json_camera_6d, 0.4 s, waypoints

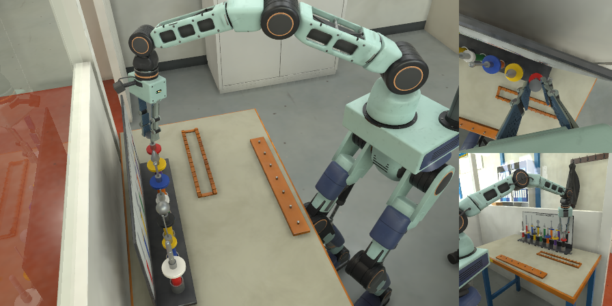R -235 -63 1242, -6 81 59, -75 -42 51, 28. Base. Camera 946, -4 -74 -67
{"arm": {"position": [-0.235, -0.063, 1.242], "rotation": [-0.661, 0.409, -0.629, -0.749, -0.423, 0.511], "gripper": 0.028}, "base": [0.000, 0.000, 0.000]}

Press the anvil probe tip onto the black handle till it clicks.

{"arm": {"position": [-0.234, -0.067, 1.239], "rotation": [-0.658, 0.418, -0.626, -0.751, -0.427, 0.503], "gripper": 0.001}, "base": [0.000, 0.000, 0.000]}
